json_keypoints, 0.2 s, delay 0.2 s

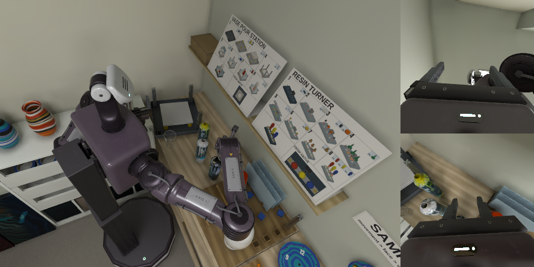R 517 -212 266, 62 24 -75, 41 -91 4, 46. L 231 184 428, 0 0 100, -95 32 0, 110. Base. Camera -104 -553 1174, 47 42 -78, 74 -66 9
{"right": {"points": [443.3, -241.3, 355.7, 503.8, -182.1, 264.5, 530.6, -242.1, 267.1]}, "left": {"points": [230.9, 184.3, 308.5, 169.0, 205.1, 428.3, 292.1, 163.3, 428.6]}, "base": [0.0, 0.0, 0.000]}

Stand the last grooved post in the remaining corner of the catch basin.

{"right": {"points": [442.9, -242.2, 355.6, 503.4, -183.0, 264.4, 530.2, -242.9, 267.0]}, "left": {"points": [230.2, 183.3, 308.7, 168.3, 204.2, 428.5, 291.4, 162.4, 428.9]}, "base": [-7.2, -18.3, -0.201]}
